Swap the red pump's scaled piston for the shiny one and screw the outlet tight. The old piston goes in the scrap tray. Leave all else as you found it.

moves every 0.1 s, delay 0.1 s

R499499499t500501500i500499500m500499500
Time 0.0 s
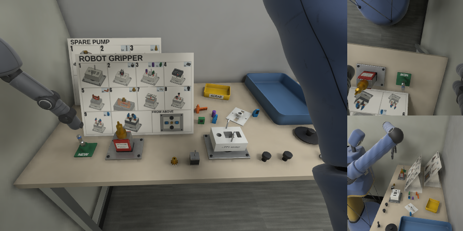C539 R433555308500600500401500488152t500408677i515590678m485590678e535468344

R504501504500503500500t500509500i500491500m500491500e508497500
R511503512500507500500t500512500i500488500m500488500e519491497
R518504520500512500500t500511499i500489499m500489499e529486494
R524505525500515500500t500508499i500490499m500490499e536483491
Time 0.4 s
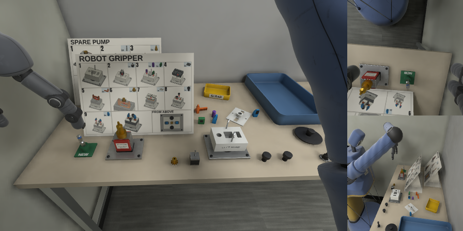C539 R436556312501600500400501496139t500418677i515580679m485580679e539465343

R526503529500517500500t500507500i500489500m500489500e539481488
R527501530500517500500t500506500i500488500m500488500e538480486
R527503530500517500500t500506500i500488500m500488500e535479482
R526506530501518500500t500507500i500488500m500488500e532487488
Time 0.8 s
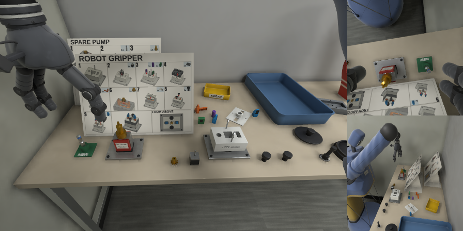C539 R448558325501600499402501522117t500427677i515566678m485566678e554457338

R525513528501517500500t500508500i500488500m500488500e527504504
R523521527500515500500t500508500i500488500m500488500e523515515
R520523524500513500500t500509500i500488500m500488500e519517516
R516520518501511500500t500509500i500488500m500488500e515514514
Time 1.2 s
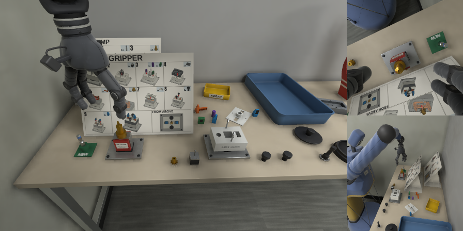C539 R459565338500600499411501545093t500436677i515552678m485552678e566456338

R509513509501507500500t500510500i500488500m500488500e509509509
R503505502t500510500i500488500m500488500
Rt500510500i500488500m500488500
Rt500512500i500495500m500495500
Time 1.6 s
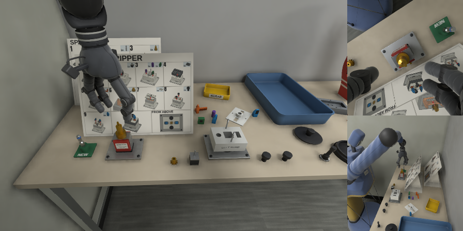C539 R462570342500600499415500553064t500450677i515536678m485536678e571461342

Rt500512500i500495500m500495500
Rt500512500
R499498499t500501500i500499500m500499500
R498498498t500508498i500492498m500492498
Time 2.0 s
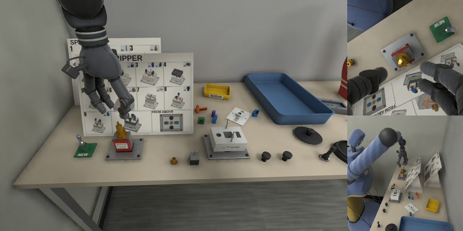C539 R462570342500600500415500553047t500462677i515532678m485532678e571461342

R498498498t500505500i500499500m500499500
Rt500509498i500495499m500495499
Rt500516496i500490498m500490498
Rt500500501i500502501m500502501
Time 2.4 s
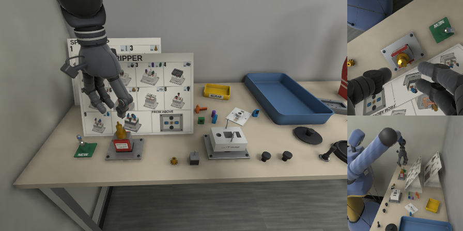C539 R462570342500600500415500553036t500469675i515528677m485528677e570460341

R499502498500502500500t500496502i500505501m500505501
R501514497500507500500
R502527495500511500500
R502536496500514500500e497522519
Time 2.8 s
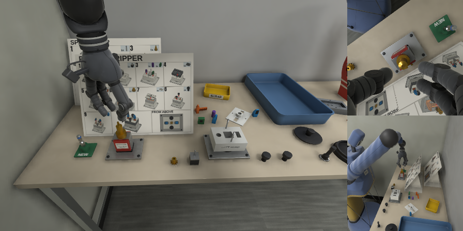C539 R463575341500600500419500559039t500468677i515530678m485530678e570462343

R501537497500515500500e495522518
R500531497500513500500e496521516
R499523498500509500500e497516512
R500511498e499509507
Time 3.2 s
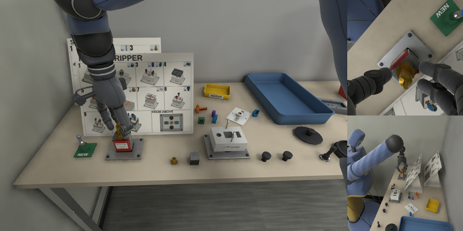C539 R463589340500600499433501574040t500468677i515531678m485531678e568471351

hold
R499499499
hold
hold
Rt500501500
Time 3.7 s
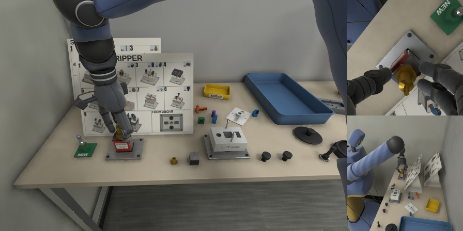C539 R463592340500600499434501575040t500468677i515531678m485531678e567473352

Rt500509500i500491500m500491500
R498498500t500512500i500488500m500488500
R498498500500499500500t500512500i500488500m500488500
R499499499t500502499i500500499m500500499
R499499499500499500500t500511495i500496497m500496497
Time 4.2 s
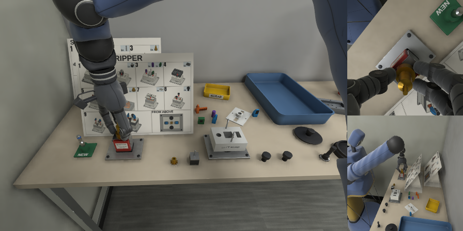C539 R463591340500600499433501575023t500475678i515521678m485521678e567473352

R498500499500498500500t500521490i500488494m500487494
R498499500501494500500t500527487i500483493m500481493
R498498500501489500500
R498498500500481500500t500527487i500483494m500482493
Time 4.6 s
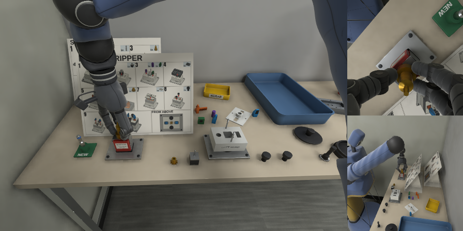C539 R463592340500600499430501571020t500477676i515519676m485520676e567473352

R498498500500471500500t500527488e500494495
R498498500501462500500
R498498500501456500500i500485495e499490493
R498498501500452500500
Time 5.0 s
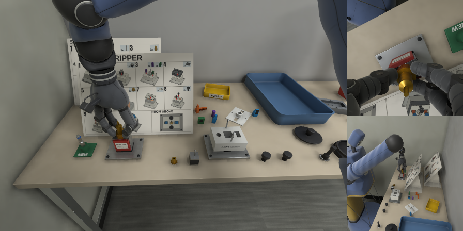C539 R463591340501600500407501537019t500478676i515517676m485520676e566470350

R498498501500451500500e499490492
R498498500500451500500
R497498500501451500500e498489491
R497498500501451500500
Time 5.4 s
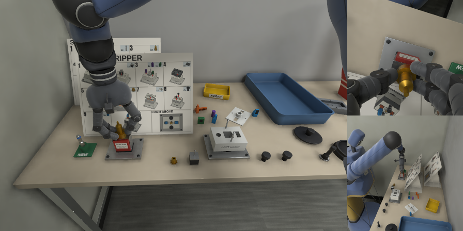C539 R463591340501600500406501466019t500477676i515517676m485520676e565466347

R497498499500451500500e498490491
R497498499500451500500
R497498499501451501500e498490491
R497499498501451501500
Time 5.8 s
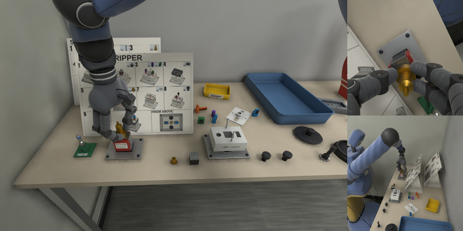C539 R464591341501600500454500411019t500477676i515517676m485520676e564461342

R497498498500451500500e497490491
R497498498500451500500
R497499497501451500500e497490490
R498499497501450500500
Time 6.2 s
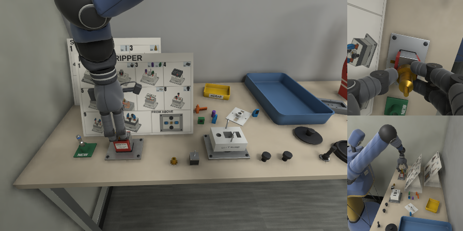C539 R463591341500600500526500404019t500477676i515517676m485520676e563457338

R498498497500451500500e497491491
R498498497500451500500
R498499496500451500500e497491490
R499499496500451500500e497491489
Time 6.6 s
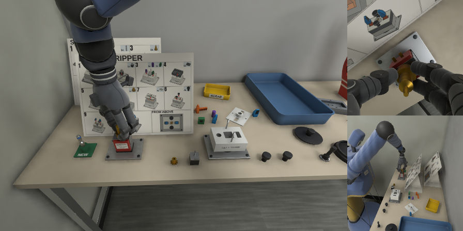C539 R463591341500600501590500456019t500478676i515517676m485520676e561451332

R499499497500451500500e497491490
R500499497500451500500
R500499497500451500500e497492490
R500499497500451500500
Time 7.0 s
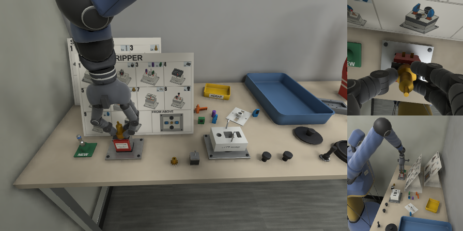C539 R463591341500600500598500520019t500478676i515517676m485520676e559447328

R501499498500451500500e496491489
R501499498500451500500i500484493m500481493
R501499498500451500500e494491489
R501499499500452500500
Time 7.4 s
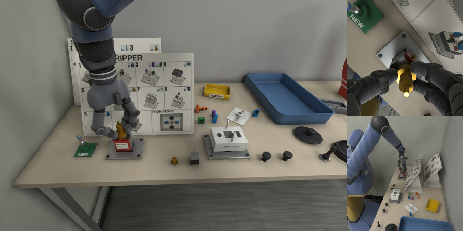C539 R463591341500600500551500586018t500478676i515517676m485521677e556442321

R501499499500452500500e493492488
R501499500500451500500
R501499500500462500500
R501499501500482500500
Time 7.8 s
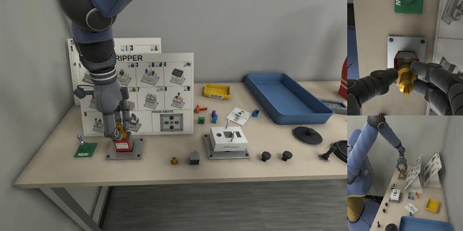C539 R463591340500600499488501599018t500478676i515517676m485521677e553439317

hold
hold
Rt500520492i500488495m500486495
R500499501500502500500t500507498i500496499m500495499
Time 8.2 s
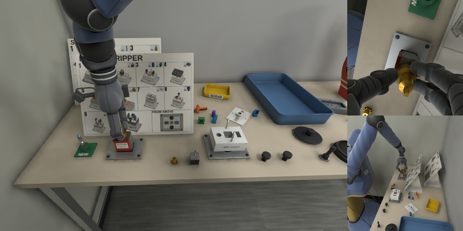C539 R463591341500600499472501596019t500478676i515517676m485520677e553439316

R500499501500504500500t500499500i500501500m500501500
R500499500500509500500t500498500i500502500m500502500
R500499500500525499500t500498499i500503500m500504500e502504505
R500499499500540499500t500497499i500504500m500504500
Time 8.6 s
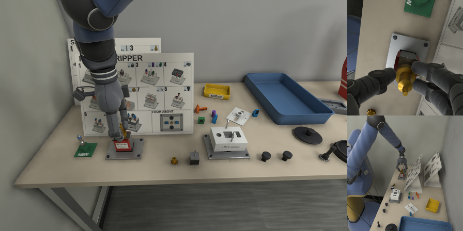C539 R463591341500600499485501599024t500474676i515520677m485522677e553439317

R499499499500547500500t500495500i500509501m500506501e508509514
R499500499500549500500t500494500i500511501m500505501
R499499499500549500500t500497501i500508501m500504501
R499499499500549500500i500503501e507510514
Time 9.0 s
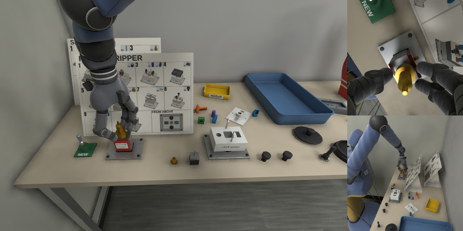C539 R463591341499600499562501579038t500468676i515530677m485528678e557444324

R499499499500548500500m500502500
R499500498500548500500e505510513
R499500498500548500500
R499499499500549499500e505510512
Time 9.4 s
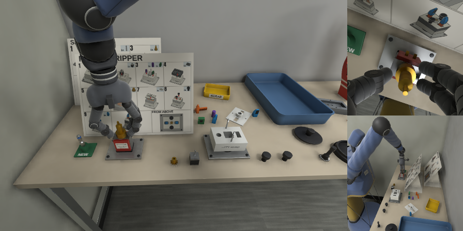C539 R463591341499600500597501525039t500469677i515530678m485530678e559447327

R499499499499548500500
R499499499500548500500e505510512
R500499499500548499500
R499499498500548499500e502510511
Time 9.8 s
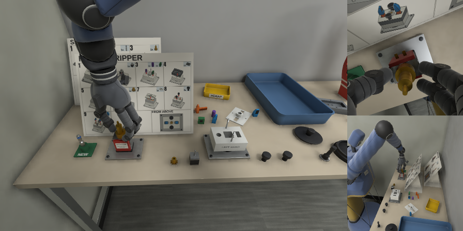C539 R463591341500600500583500445039t500469677i515530678m485530678e562452334

R498500499500549500500e503510511
R499500499500548500500
R499499499500549500500e504511511
R499499499500548500500
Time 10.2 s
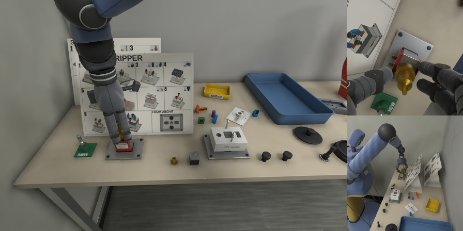C539 R463591341500600501532501405039t500469677i515530678m485530678e563456337

R499499499500548500500e503511511
R499499499499547500500
R499500499499547500500e502511510
R499500499500546500500
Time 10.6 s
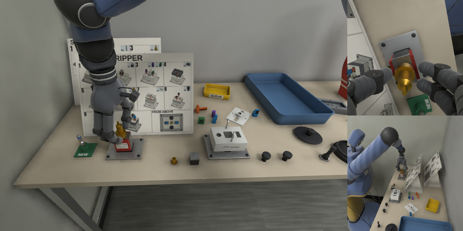C539 R463591341500600500460500408039t500469677i515530678m485530678e565461342

R499499498500546499500
R499499498499546499500e502511510
R499499499500546500500
R500499499500546500500e503511509
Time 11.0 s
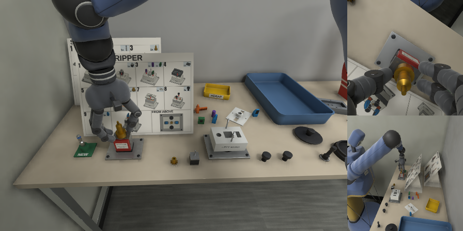C539 R463591341501600500406501466039t500469677i515530678m485530678e566466347

R499499499500546500500
R499499499500539500500e502509507
R499500499500520500500
R499499499500505500500
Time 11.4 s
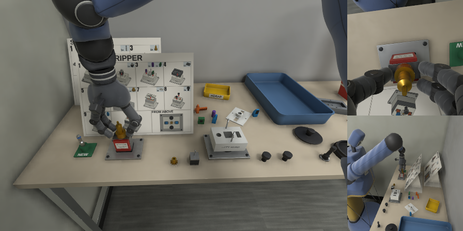C539 R463591341500600500402500518039t500469677i515530678m485530678e566469349

hold
hold
Rt500507500i500493500m500494500
Rt500512500i500488500m500488500
R499499499500499500500t500512500i500488500
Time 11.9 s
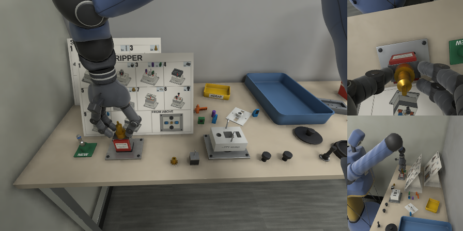C539 R463591341500600500402500519033t500472677i515527678m485527678e566469349

Rt500502499i500500499m500501500
R499499499500499500500t500508496i500498498m500499498
R498500499500497500500t500517492i500491495m500492496
R498499499500494500500t500523489i500486494m500486494
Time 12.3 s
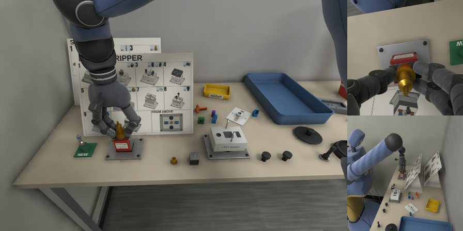C539 R463591341500600499401500517024t500475677i515521677m485522677e567469349

R498498499501488500500t500521490
R498498499501473500500t500523490i500486495m500486495e498494495
R497498499500459500500t500523491
R497498499500452500500e498490492
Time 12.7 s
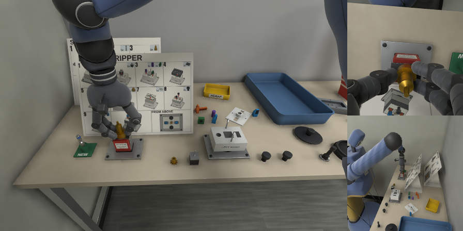C539 R463592340501600500402501478019t500477676i515518676m485520676e566467347

R497498499500451500500i500488496
R497498499501451500500e498489491
R497498499501451500500
R497498498500451500500e498490491
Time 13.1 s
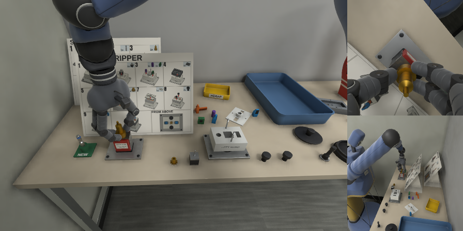C539 R463591341501600500436501423019t500477676i515518676m485520676e565463344

R497498498500451500500
R497498498500451500500e498490491
R498498498500451500500
R498498497500451501500e499490491
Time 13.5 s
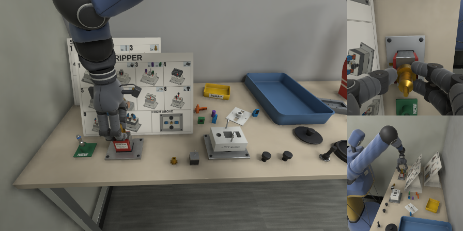C539 R463591341501600500514500401019t500477676i515518676m485520676e563457339

R498498497500451501500
R498498497501451500500
R498498497501451500500e497491489
R499498497500451500500
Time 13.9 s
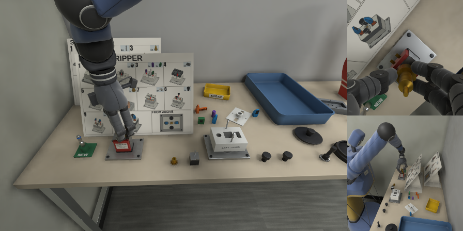C539 R463591341500600501577501437019t500477676i515519676m485520676e562453334

R499498497500451500500e497491490
R499498497500451500500
R500498497500451500500e496490489
R500498498500451500500
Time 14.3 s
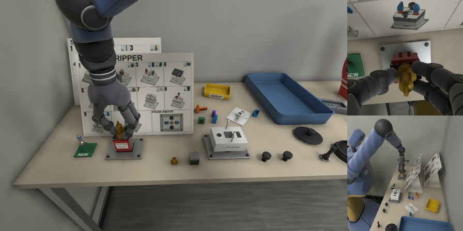C539 R463591341500600500600500497019t500477676i515519676m485520676e560450330

R500498498500451500500e496491489
R500498498500452500500
R501498499500451500500e495491488
R501498499500451500500
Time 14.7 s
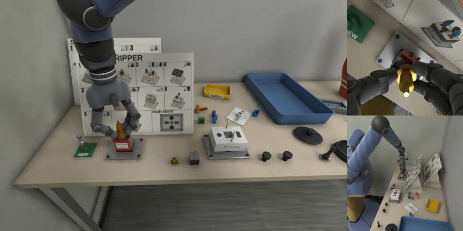C539 R463591341500600500576500565019t500477676i515519676m485520676e558445325

R500498499500451500500e494491488
R500498500500452500500
R500498500501451500500e493491487
R500498500501451500500
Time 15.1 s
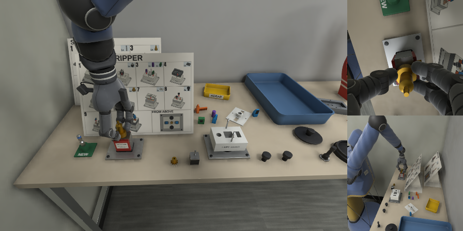C539 R463591340500600499512501599019t500477676i515519676m485520676e555441320

R500498500500466500500
R500498501500486500500e498498497
hold
hold
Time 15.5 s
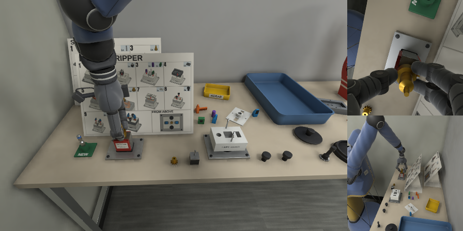C539 R463591340500600500472500596019t500478676i515519676m485520676e552439316

Rt500515494i500491497m500490497
R499498501500501500500t500504499i500498500m500498500
R499498501500504500500t500499500i500501500m500501500
R499499500500509500500t500498500i500502500m500502500
R500499500500524500500t500498500i500504500m500504500e505505507
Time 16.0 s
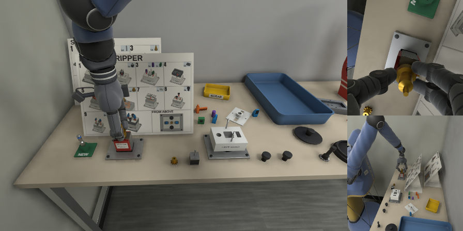C539 R463591341500600499474501597022t500475677i515519677m485521677e552439316

R500499500500541500500t500496499i500506500m500506500
R499499499500548500500t500494500i500508501m500506501e509509515
R498499499500549500500t500494500m500505501
R498499498500549500500t500497500i500504501e507509514
